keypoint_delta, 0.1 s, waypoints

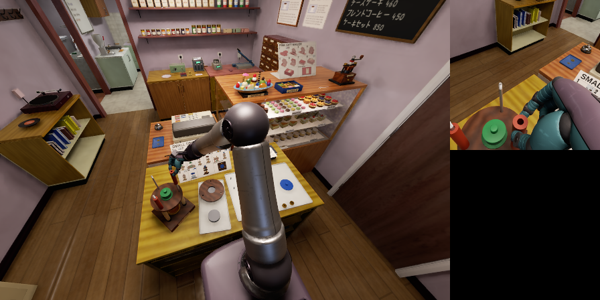R -265 610 468, -35 87 -34, -70 -1 71, 8, tips 16 30 124, 16 61 125, 7 45 62, -10 43 56, -22 42 51. Base. Camera 979, 0 70 72, 100 0 0

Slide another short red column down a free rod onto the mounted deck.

R501540501494498503505498491t501517494i502484494m500500500r500499501l501500500 B500500500
